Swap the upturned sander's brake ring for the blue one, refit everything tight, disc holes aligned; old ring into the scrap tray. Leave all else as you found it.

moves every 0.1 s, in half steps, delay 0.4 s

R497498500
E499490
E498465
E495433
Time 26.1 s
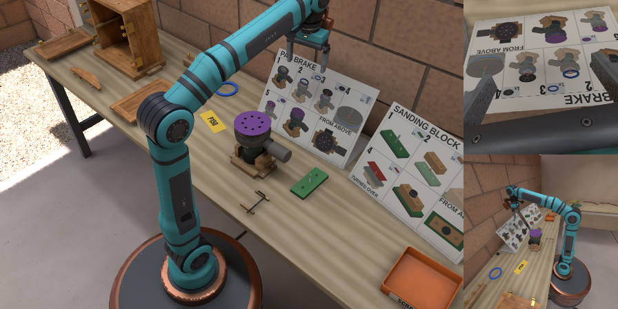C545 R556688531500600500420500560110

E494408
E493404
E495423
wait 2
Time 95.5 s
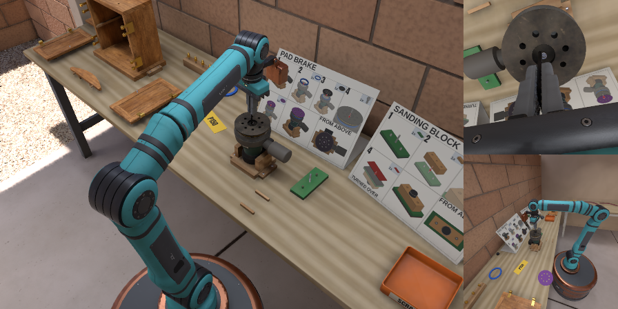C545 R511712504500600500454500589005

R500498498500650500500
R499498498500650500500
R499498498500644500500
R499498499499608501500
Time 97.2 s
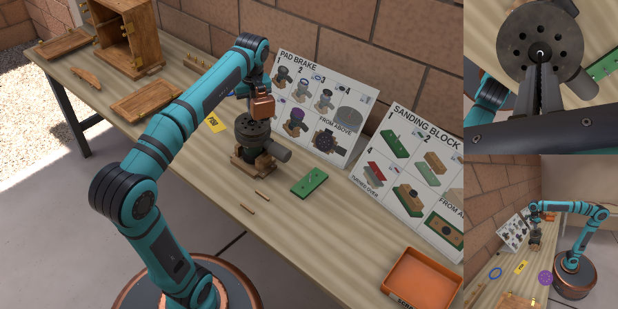C545 R512713504500600500595500532005

R500500503502362499500
R499500503502364499500
R499500502500364500500
R496500502500364500500
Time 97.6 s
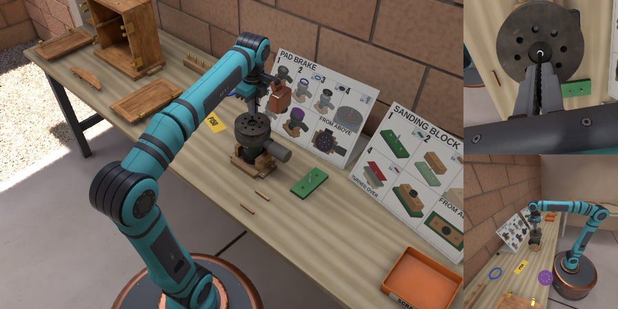C545 R512713505500600500553500585005

R496500502500362500500
R496500501500362500500
R496500500500362500500
R494500501499362502500
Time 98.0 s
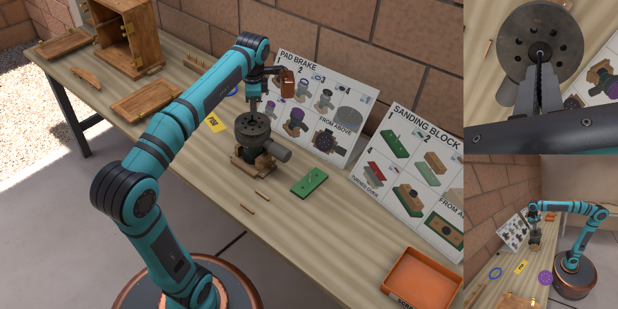C545 R512713506500600500484500599005

R494500500500364500500
R494500499500370500500
R495500498501404502500
hold
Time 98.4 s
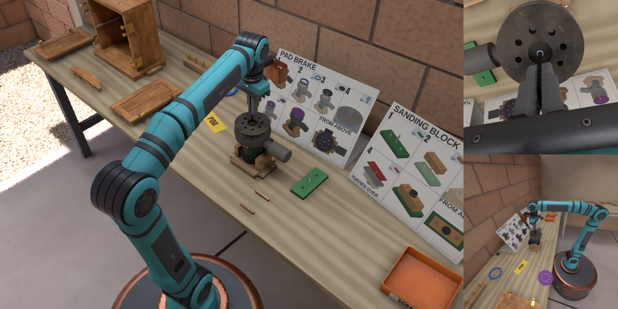C545 R512713506501600500422500562005

R498500498500476502500
hold
hold
hold
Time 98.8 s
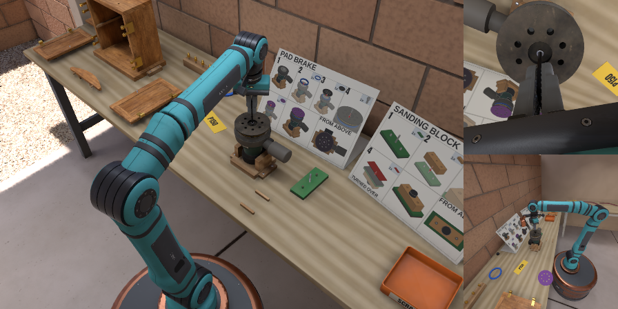C545 R511713506500600500400500503005

R498500498500502500514
hold
hold
hold
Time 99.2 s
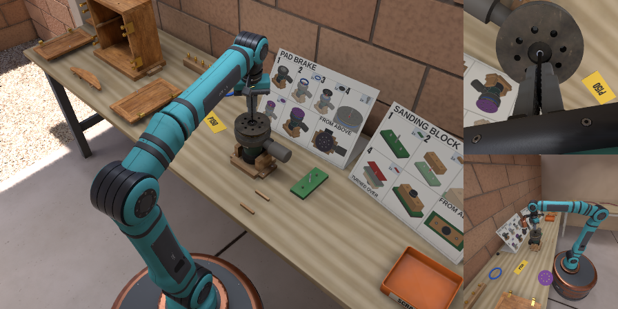C545 R511713506500600500400500497005

R500492498
R500468498
R500440498498498498500
R498414496492492494500
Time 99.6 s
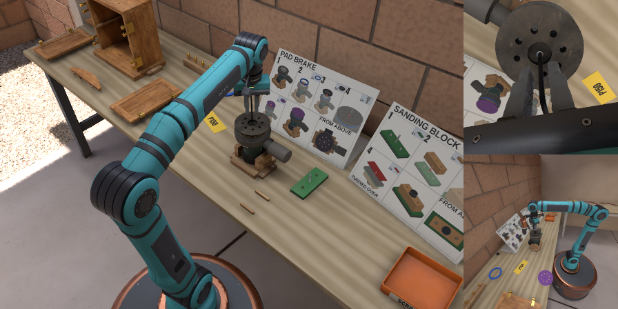C545 R511713506500600500400500497019

R494406494484482486500
R492426492473470473500
R491454489462458462500
R489478487454448455500
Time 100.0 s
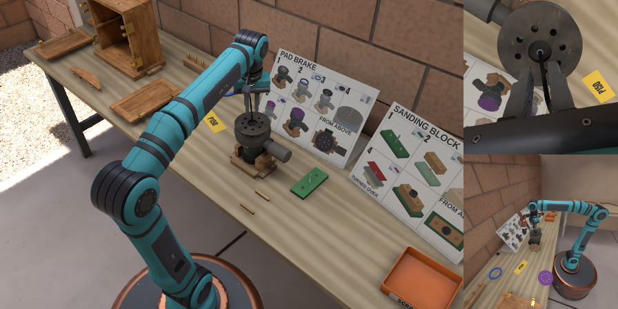C545 R511708506500600500400500497019

R490486486450442449500
R491486487447440448500
R491484490445440445500
R490484493444440445500
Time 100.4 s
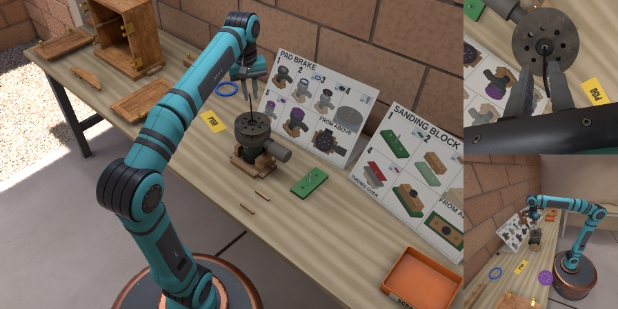C545 R510698505515598487403513480019

R489484495445440443504
R488482496447442441500
R487482496447444440503
R486498499448446437500
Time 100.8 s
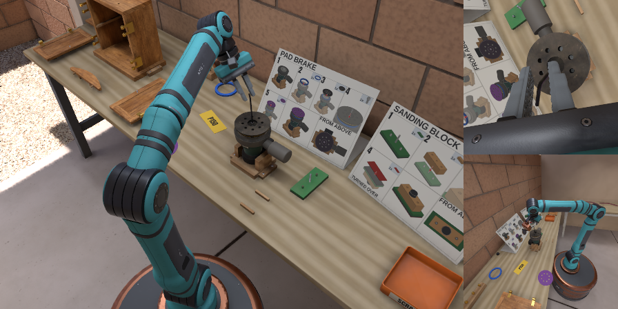C545 R509696503548583471421527446019

R484522501448448436503
R482558505451448436500
R483582505454448439505
R483590507457452448500
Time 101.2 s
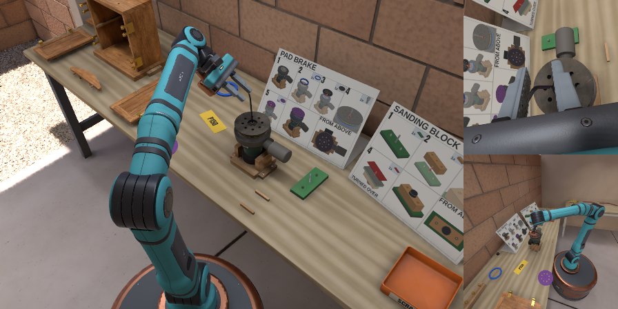C545 R507694503579554471451527417026

R487582507465458458504
R505560505474470473500
R524538502485480483500
R528518499
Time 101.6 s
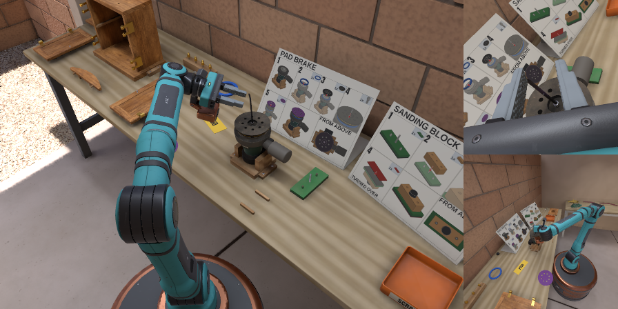C545 R505702504598517486484513402034

hold
hold
hold
hold
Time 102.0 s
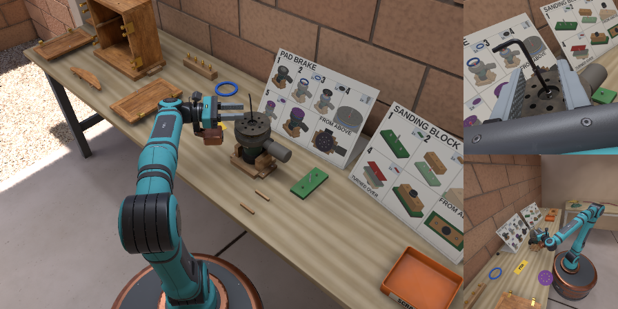C545 R506712505600500501501501400038

hold
hold
R500496500
hold
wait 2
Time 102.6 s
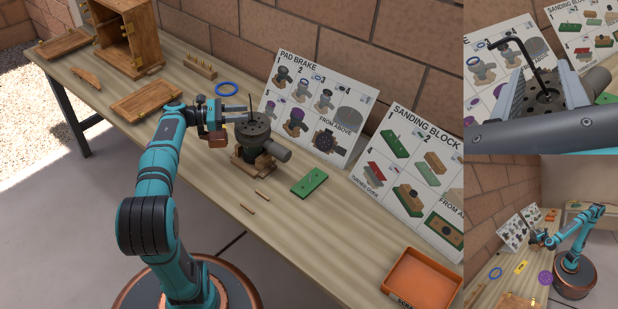C545 R508712505600500503503500400038

hold
R510498498
R522498499
R532498499
R534498499
R526498499
hold
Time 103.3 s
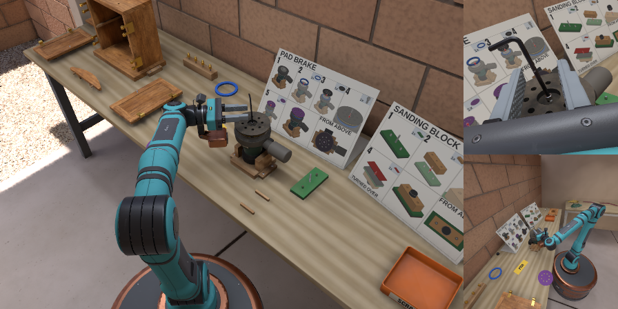C545 R508712505600500503503500400038

hold
R500498498500500500462
hold
hold
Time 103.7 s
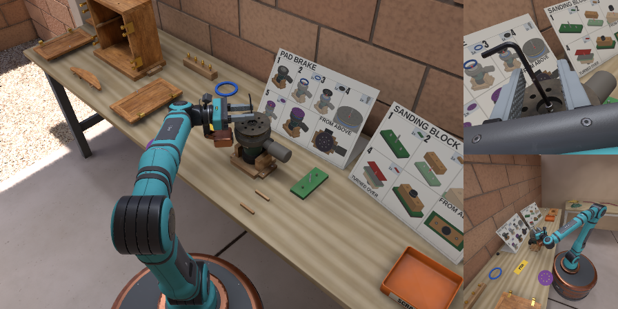C545 R513712505600500502502500400038

hold
hold
hold
hold
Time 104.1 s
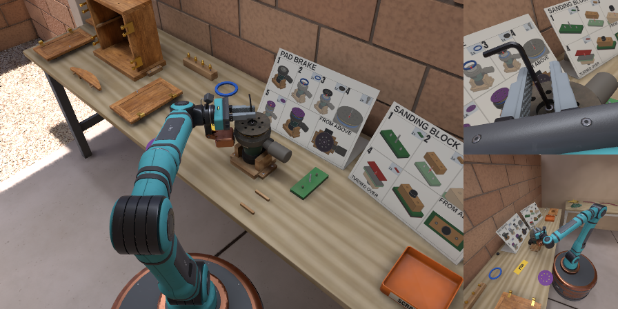C545 R514712505600500502502500400005

hold
R498486498
R498474498
R498466494506500502500
R496468490512502502500
R494480480524506507500
R491492472536512509500
R485502458554518515500
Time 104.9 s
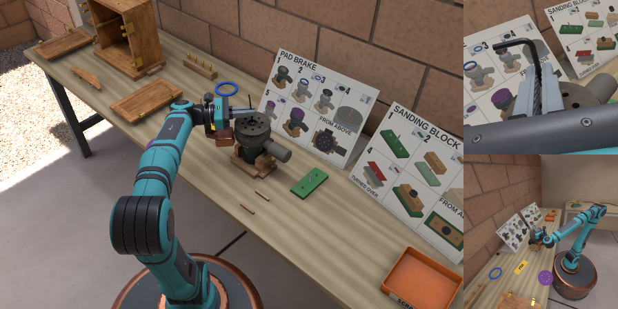C545 R514710505600500502502500400005

R480508446568522516500
R478512437580528518500
R476514431585532519500
R476514430588536519500
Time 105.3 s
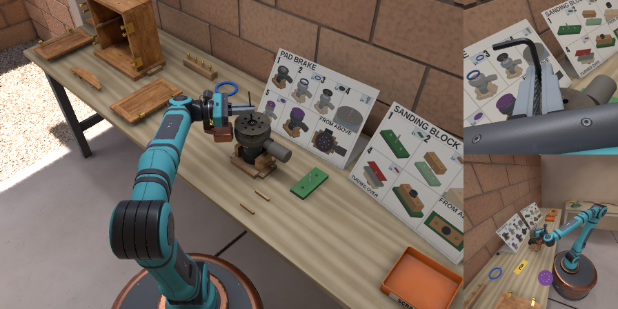C545 R513708503600503499499513401005

R474514429588540517500
R474514428588542515500
R472514427587546512500
R472516429586548511500
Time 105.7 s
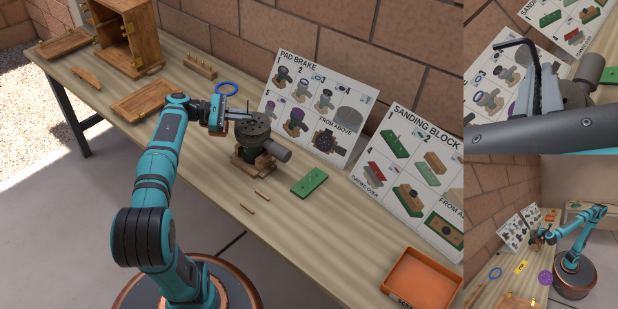C545 R510710493598516489483551416005

R470516428584552510500
R471516428582554509500
R469516429580558508500
R470516428578560506500
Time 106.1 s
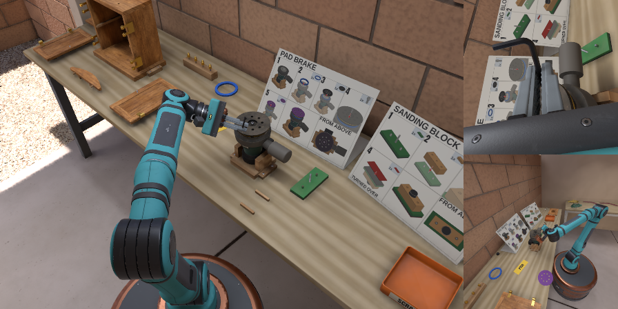C545 R506712483593531479462581454005

R468516429576564504500
R468516430573566505500
R467514429572568503500
R468516430569570502500
